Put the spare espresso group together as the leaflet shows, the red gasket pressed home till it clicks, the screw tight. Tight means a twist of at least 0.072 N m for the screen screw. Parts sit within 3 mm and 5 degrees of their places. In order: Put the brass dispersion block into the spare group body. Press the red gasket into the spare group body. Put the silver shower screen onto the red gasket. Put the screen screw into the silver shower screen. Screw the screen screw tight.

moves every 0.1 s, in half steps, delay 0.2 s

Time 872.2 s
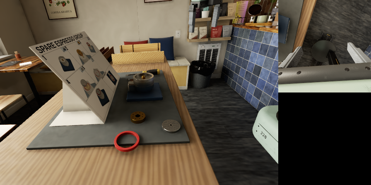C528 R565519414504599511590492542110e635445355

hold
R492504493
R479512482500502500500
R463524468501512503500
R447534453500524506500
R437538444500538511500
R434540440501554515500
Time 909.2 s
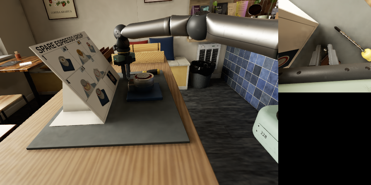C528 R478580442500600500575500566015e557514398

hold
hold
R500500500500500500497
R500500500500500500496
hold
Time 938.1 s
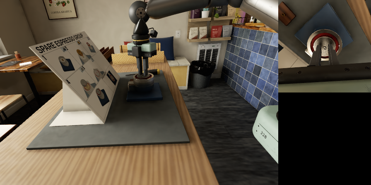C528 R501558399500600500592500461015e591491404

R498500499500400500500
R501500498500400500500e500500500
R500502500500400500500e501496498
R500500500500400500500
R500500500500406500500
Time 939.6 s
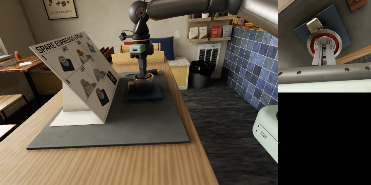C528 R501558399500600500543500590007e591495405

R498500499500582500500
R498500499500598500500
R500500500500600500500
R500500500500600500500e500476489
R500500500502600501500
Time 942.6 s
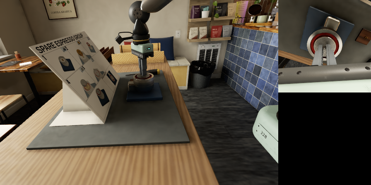C528 R501559399500600500464500593007e579459379

hold
hold
R498500499499498502510
R498500499499498502508
R502500501500492500500
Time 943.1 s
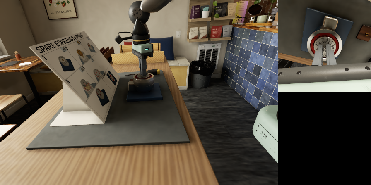C528 R501558398500600500465500594017e579459379

R502500501500456500500
R500502500500418500500
R500502500500404500500
R500500500500400500500
R500500500500398500500
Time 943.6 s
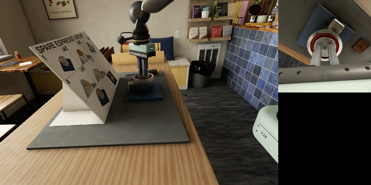C528 R501559398500600500423500563015e582462383

R500500500500400500500
R500500500500400500500
R500500500500400500500
R499500502500400500500
R500500500500400500500
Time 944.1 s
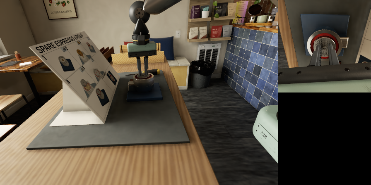C528 R501558398500600500404500471015e586470391

R500502500500400500500
R500502500500400500500
R500500500500400500500
R500500500501400498500
R500500500501400498500
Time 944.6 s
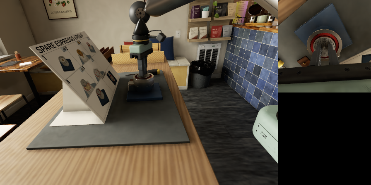C528 R501558399500600500471500404015e589479398

R500500500500398500500e508536520
R500500500500400500500
R500502500500400500500
R500500500500400500500
R500500500500400500500
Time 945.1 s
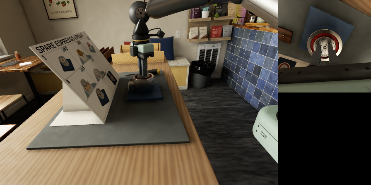C528 R501559398500600500563500422015e590488402

R500500500500400500500e502532513
R500502500500400500500e501510504
R500500500500400500500
R499498497500400500500e499504502
R500502500500398500500e501494498
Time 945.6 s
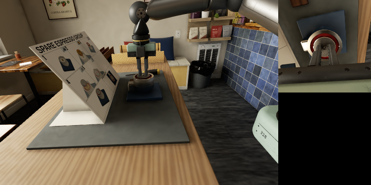C528 R501558398500600500600500508015e591492405

R500500500500400500500
R500500500500400500500e500500500
R499502502500406500500e501496498
R500500500500442500500
R500500500
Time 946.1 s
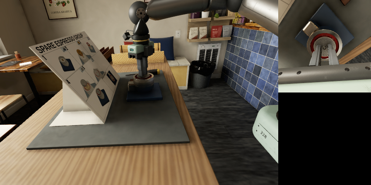C528 R501559399500600500551500586015e591492404

R500500500500498500500
hold
R500500500500500500485
hold
hold
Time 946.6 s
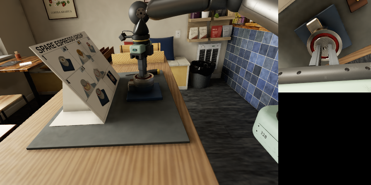C528 R501559399500600500543500590008e591492404

hold
R500500500500508500500
R500500500500544500500
R500500500500582500500
R500500500500596500500
R500500500500598500500
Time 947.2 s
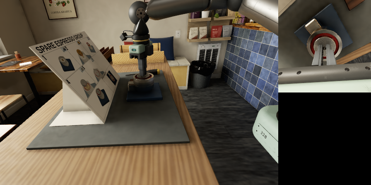C528 R501559399500600500564500577007e591489403

R500500500500600500500
R500500500500600500500
R500500500500600500500
R500500500500602500500
R500500500501602498500
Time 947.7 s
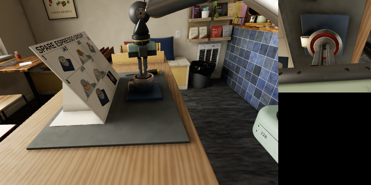C528 R501559399500600500600500491007e589481399

R500500500501600498500
R498500499500598500500
R498500499500600500500
R498500499500602500500
R500500500502600501500
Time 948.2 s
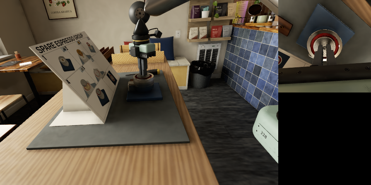C528 R501559399500600500548500413007e587472393

R500500500502600501500
R498498499500600500500
R498498499500600500500
R498498499500600500500
R500498500500600500500
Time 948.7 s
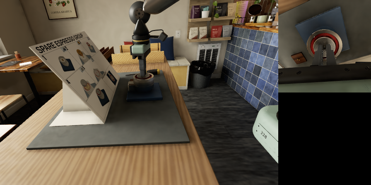C528 R501559399500600500455500411007e583464385

R500498500500600500500
R500498500500600500500e491488484
R500498500500602500500e499498497
R500498500500602500500e501502503
R500498500500600500500e502500501
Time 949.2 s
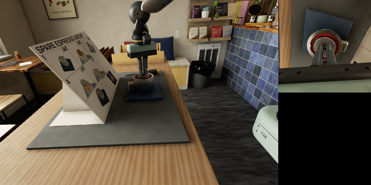C528 R501559398500600500401500487007e580460380

R500500500502602501500e500498500
R499500502502602501500e501498498
R500500500500600500500e496496492
R500500500500594500500
R500500500500558500500
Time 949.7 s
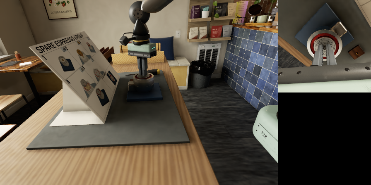C528 R501559399500600500434500575008e580459380

R500500500500518500500
hold
R500498500500500500500
R500498500500500500540
R500498500500500500540
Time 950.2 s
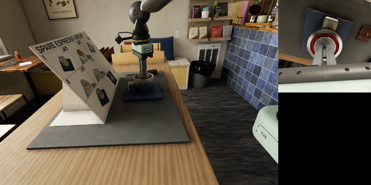C528 R501559399500600500465500594007e578458378

R500500500500500500540
R500500500500500500510
R500498500
R500486500
R500476500501498503500
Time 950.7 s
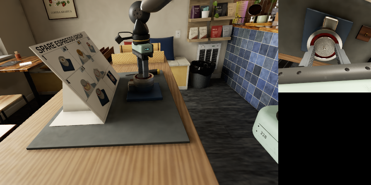C528 R501558399500600500465500594050e579458378

R503466497504490506500
R508464494507482509500
R509466493511476512500
R508472494514474514500
R508474494515474512500
